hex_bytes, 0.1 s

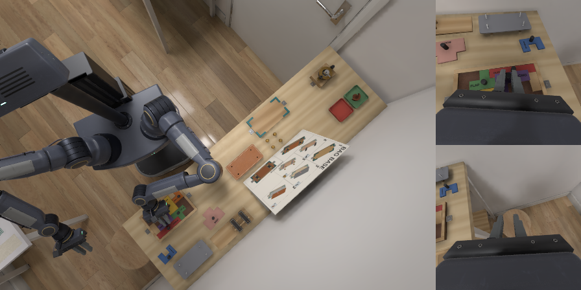R -586 1143 -367, 35 67 -65, -88 0 -47, 21. L -238 1191 -253, 34 68 -65, -88 0 -47, 12. Base. Camera 1256, 1 100 10, 100 -1 0

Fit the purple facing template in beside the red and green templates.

800800800800800800CE17BC815840800800800FEF800800800
